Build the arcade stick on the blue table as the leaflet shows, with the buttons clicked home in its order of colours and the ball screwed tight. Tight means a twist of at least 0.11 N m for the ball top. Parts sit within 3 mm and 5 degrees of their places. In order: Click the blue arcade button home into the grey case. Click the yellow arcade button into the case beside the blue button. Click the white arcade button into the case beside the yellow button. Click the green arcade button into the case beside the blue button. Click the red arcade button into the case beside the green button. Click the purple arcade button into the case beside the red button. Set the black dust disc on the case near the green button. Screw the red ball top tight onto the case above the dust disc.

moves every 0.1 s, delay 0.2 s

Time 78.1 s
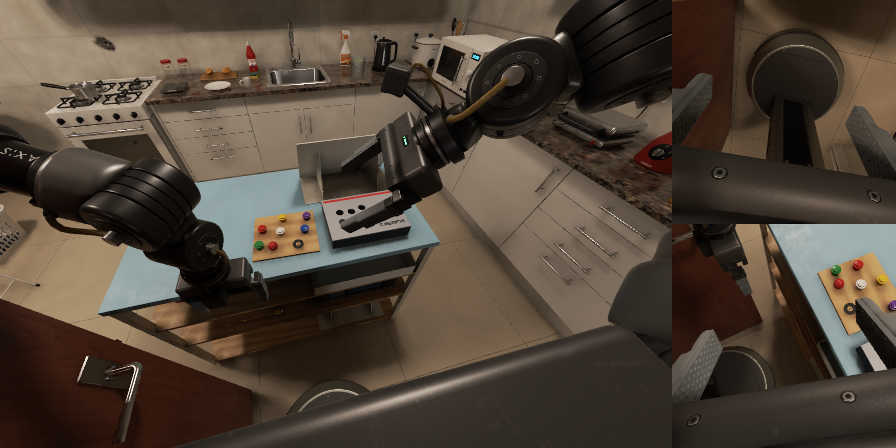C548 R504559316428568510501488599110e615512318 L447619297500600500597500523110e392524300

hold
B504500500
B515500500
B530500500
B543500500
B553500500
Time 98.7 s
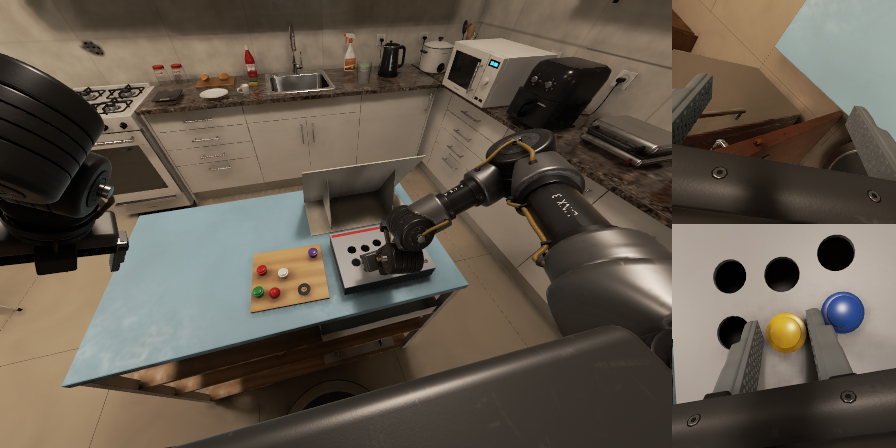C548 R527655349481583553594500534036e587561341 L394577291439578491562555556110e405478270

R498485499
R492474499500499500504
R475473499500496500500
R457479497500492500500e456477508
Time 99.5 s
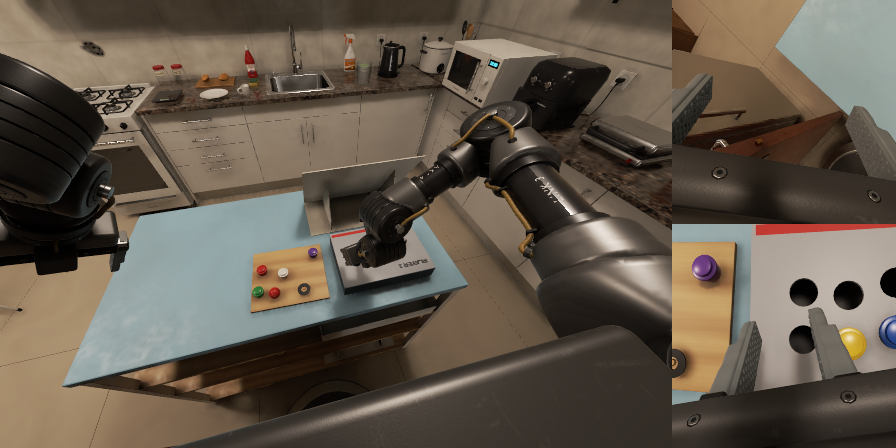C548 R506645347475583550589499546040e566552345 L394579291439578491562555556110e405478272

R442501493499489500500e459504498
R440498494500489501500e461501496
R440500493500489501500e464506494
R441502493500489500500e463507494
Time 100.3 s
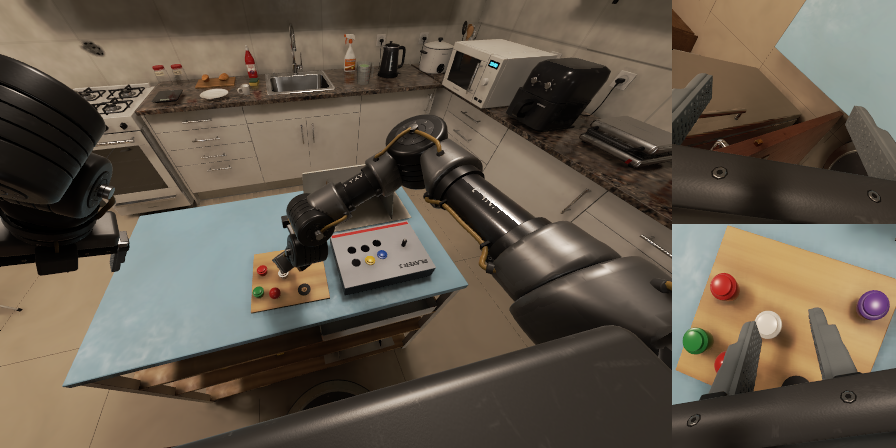C548 R460648342461583539570500571040e535558340 L394578291439578491562555556110e405478271

R498517500500496501500
hold
hold
hold
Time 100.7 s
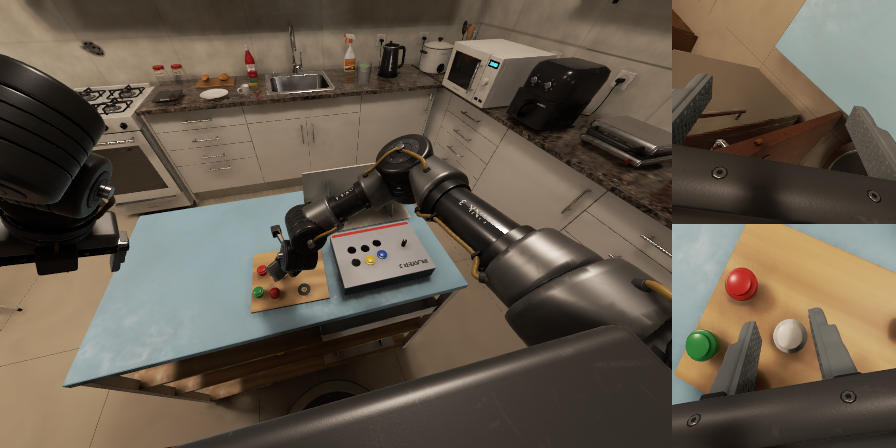C548 R456654341458583536565500576040e534563339 L394578291438578491562555556110e405478270

hold
R500508500
R500516500
R501518500
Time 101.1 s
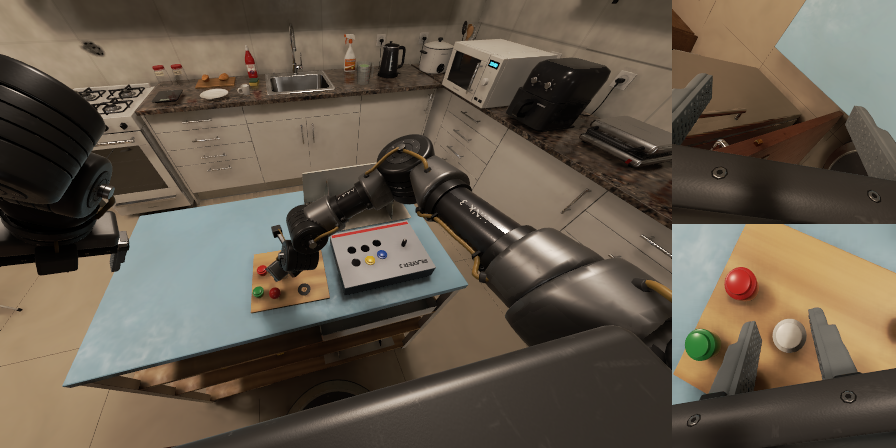C548 R456655341458583536565500576040e535564340 L394578291439578491562555556110e405478271

R500514500
R500509500
hold
hold
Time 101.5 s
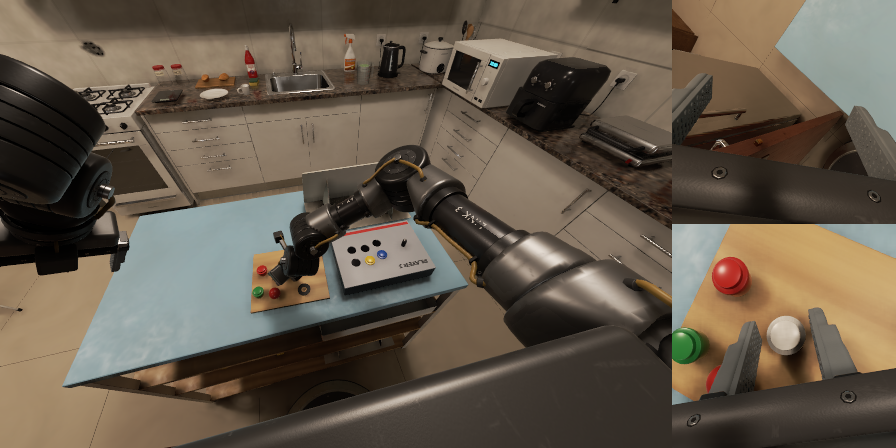C548 R456662341458583536565500576040e534569339 L394578291439578491562555556110e405478270

R501499500500500500460
hold
hold
hold
hold
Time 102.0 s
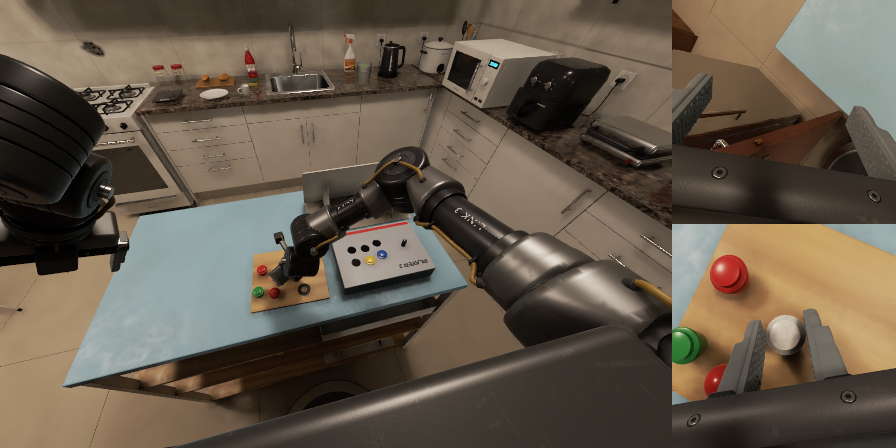C548 R456662341458583536565500576024e534569339 L394578291439578491562555556110e405478271

hold
R500486499
R501471499e500476504
R504457501e502463505
R510452501e509460507
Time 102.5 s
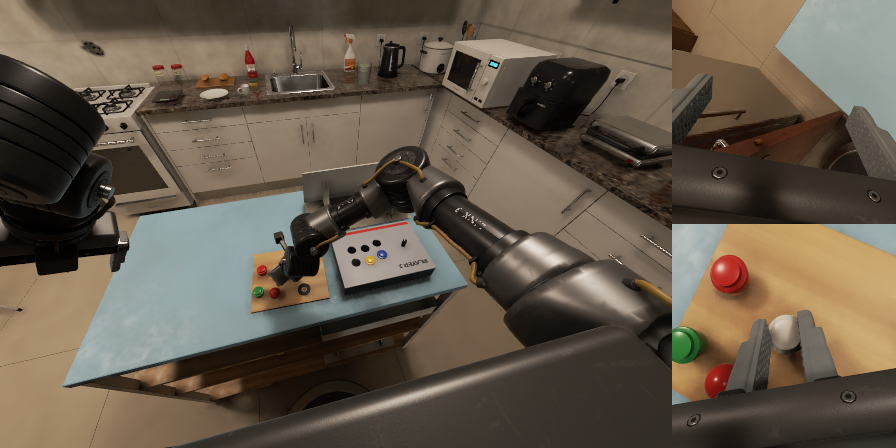C548 R456658341457583536565500576023e535565339 L394578291439578491562555556110e405478270

R526457502500504499500
R542469504500508499500
R553483506500510500500
R557494506500510500500
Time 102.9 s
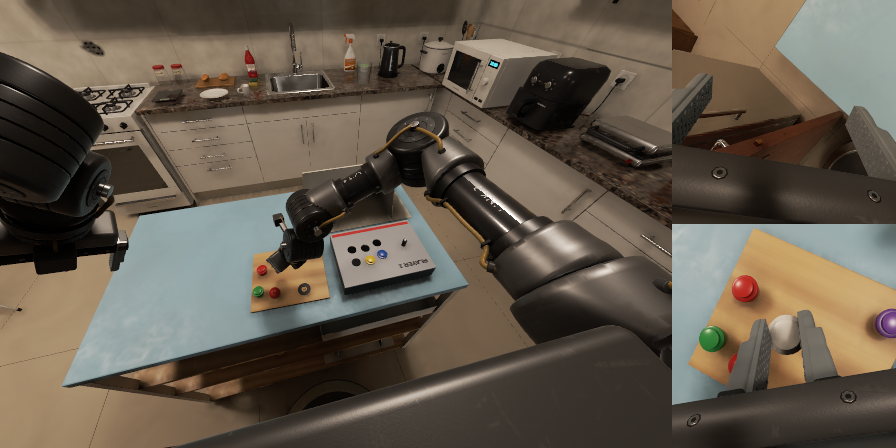C548 R464640342459583538568500574023e542550342 L394577291439578491562555556110e405478270

R560500506500511500500e538493505
R560501506500511499500
R559501506499510499500
R558502505499510500500
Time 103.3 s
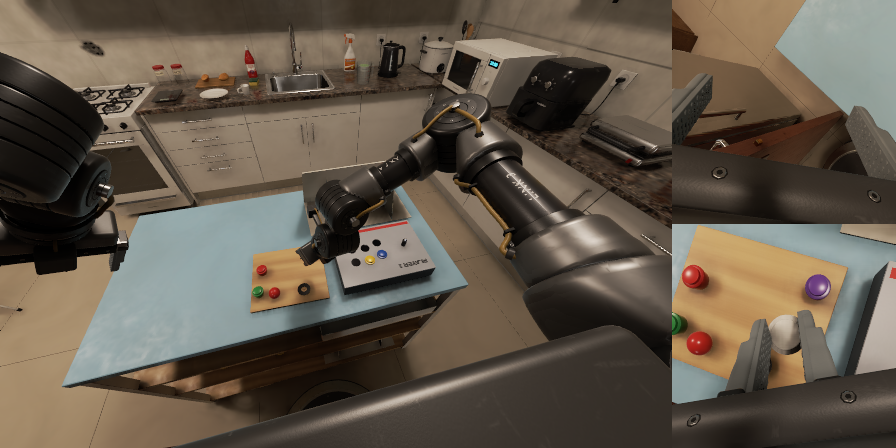C548 R486637344464583544578500563023e558547344 L394577291439578491562555556110e405478270

R555507505500511500500
R549514505500511500500e534508497
R532521504500509500500e520514499
R515523502500507499500e504519500
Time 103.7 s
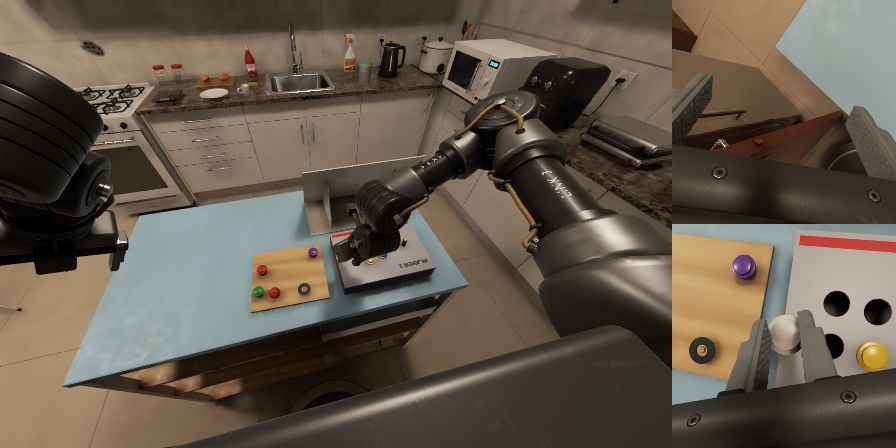C548 R509639347471583548586500551023e575548344 L394577291439578491562555556110e405478270

R504516500e497515501
Re497506500
hold
hold
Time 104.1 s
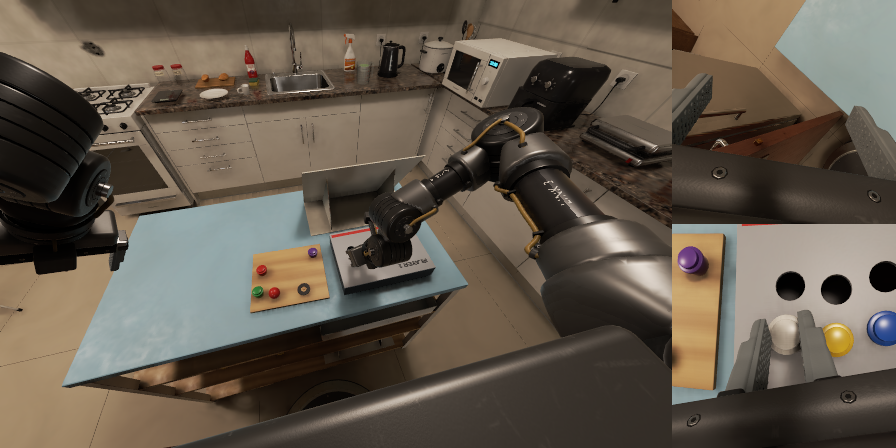C548 R516646347476583550590500544023e577554344 L394577291439578491562555556110e405478270

hold
hold
R499504501
R499508501
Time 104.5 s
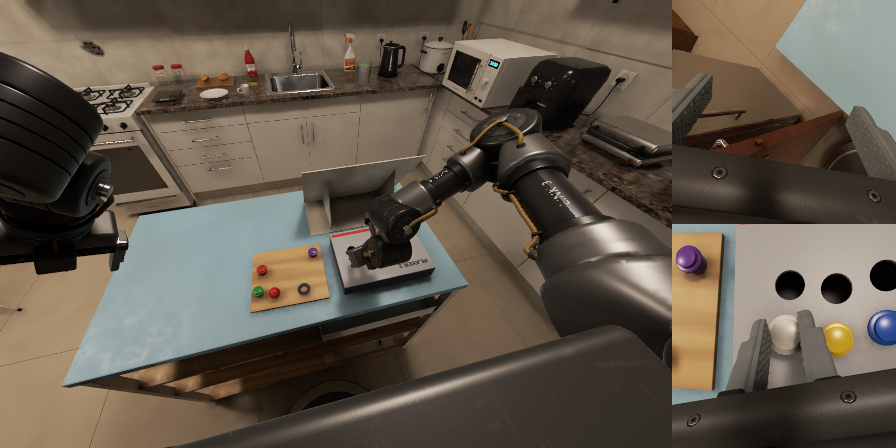C548 R516646347476583550590500544023e576554344 L394577291438578491562555556110e405478270

R499510500
R500510500
R500512500
R500513500
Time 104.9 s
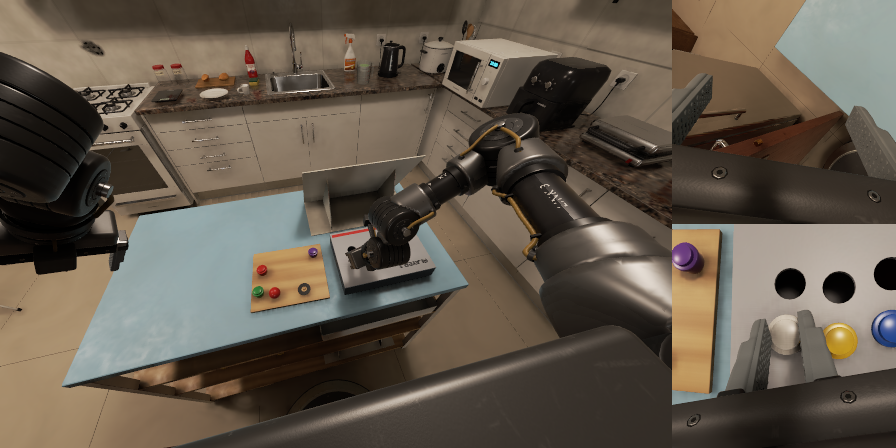C548 R515649348476583550590500544023e577557343 L394577291439578491562555556110e405478270

R500514500500500501500
R500513500
hold
hold
